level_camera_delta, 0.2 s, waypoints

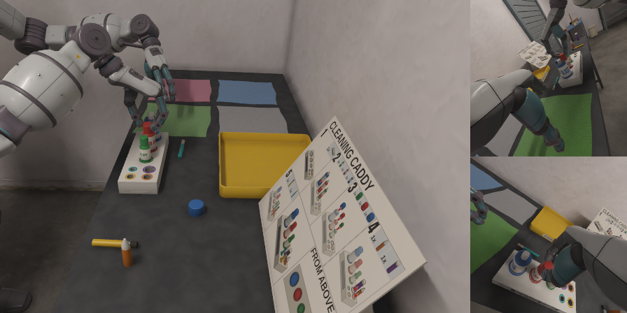R -224 480 914, 1 100 1, 100 -1 2, 20, tips 23 38 153, 30 79 154, 5 77 154. L -236 514 1189, 15 97 -22, -50 26 82, 119, tips 21 14 152, 30 -130 154, 6 -130 154. Base. Camera 611, 3 54 84, 100 -6 0

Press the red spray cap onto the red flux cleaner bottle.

R500507500500500500485t501520494i499487496m501492497 L500501500 B500500500
